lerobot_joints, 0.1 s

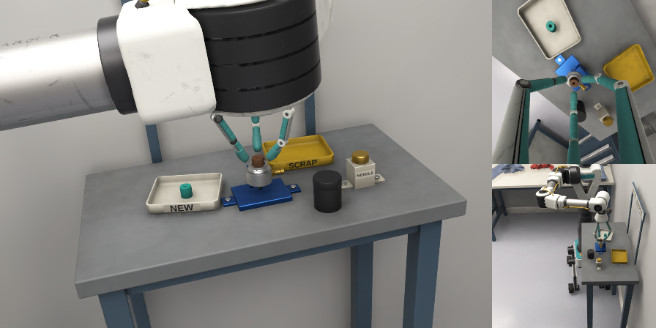R joints 99 19 -87 86 -86 94 -123, 526 44 935, -1 0 -100, 98 19 -1, 33, tips 0 -23 200, 20 12 200, -20 11 200. Torso joints 286. Camera 304 -680 1294, 24 86 -45, 95 -31 -9
{"j1.pos": 99.0, "j2.pos": 18.8, "j3.pos": -87.4, "j4.pos": 86.4, "j5.pos": -86.5, "j6.pos": 94.2, "j7.pos": -123.4, "grip.pos": 19, "thumb_x.pos": 0.0, "thumb_y.pos": -22.9, "thumb_z.pos": 199.5, "index_x.pos": 20.3, "index_y.pos": 11.7, "index_z.pos": 199.8, "middle_x.pos": -20.0, "middle_y.pos": 11.2, "middle_z.pos": 199.9, "t1.pos": 286.4}

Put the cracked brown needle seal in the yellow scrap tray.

{"j1.pos": 98.2, "j2.pos": 18.9, "j3.pos": -87.8, "j4.pos": 86.7, "j5.pos": -87.1, "j6.pos": 93.3, "j7.pos": -123.3, "grip.pos": 11, "thumb_x.pos": 0.0, "thumb_y.pos": -16.1, "thumb_z.pos": 199.5, "index_x.pos": 13.5, "index_y.pos": 7.6, "index_z.pos": 199.8, "middle_x.pos": -14.8, "middle_y.pos": 8.1, "middle_z.pos": 199.9, "t1.pos": 286.4}
